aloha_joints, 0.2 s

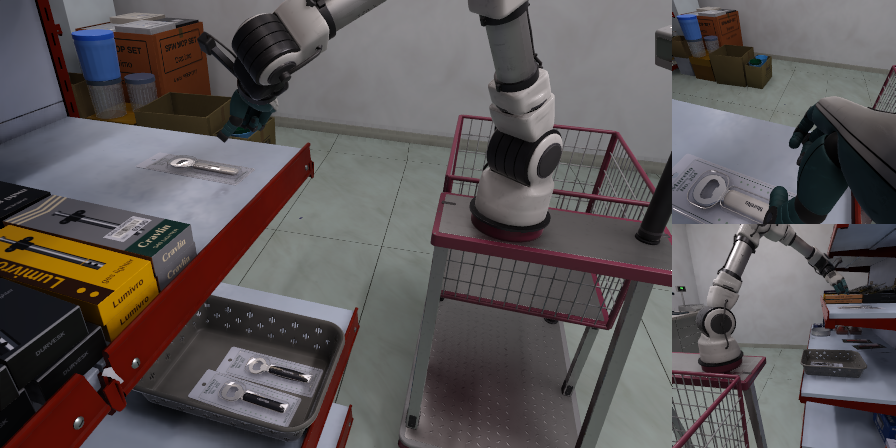R joints 39 24 -9 92 136 -76 -22, 561 -625 470, 2 -52 -85, -100 -3 -1, 30, tips 15 16 107, 16 79 108, 6 43 74, -10 40 66. Camera 1274 -229 768, -82 -23 -52, -28 96 2
[0.673, 0.416, -0.155, 1.609, 2.371, -1.325, -0.376, 0.32, 0.015, 0.016, 0.107, 0.016, 0.079, 0.108, 0.006, 0.043, 0.074, -0.010, 0.040, 0.066]

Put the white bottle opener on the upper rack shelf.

[0.624, 0.303, -0.153, 1.764, 2.315, -1.303, -0.305, 0.32, 0.015, 0.015, 0.107, 0.016, 0.079, 0.107, 0.006, 0.043, 0.074, -0.010, 0.040, 0.066]
